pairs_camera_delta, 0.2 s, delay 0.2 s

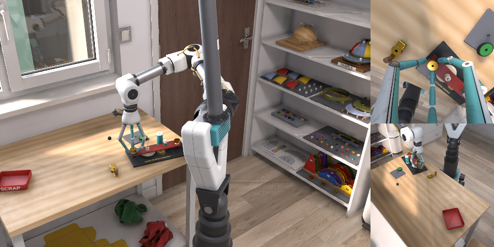R -241 117 1877, -1 88 48, 79 -29 54, 35, tips 0 -24 200, 21 12 200, -20 12 199. Base. Camera 1854, 1 -87 -49

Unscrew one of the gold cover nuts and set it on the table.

position x=+0 y=+1 z=+1 rotation rx=-0.7 ry=+53.6 rz=+29.6 grip=+1 thumb thumb_x=+0 thumb_y=+0 thumb_z=+0 index index_x=+0 index_y=-1 index_z=+0 middle middle_x=-1 middle_y=+0 middle_z=+0
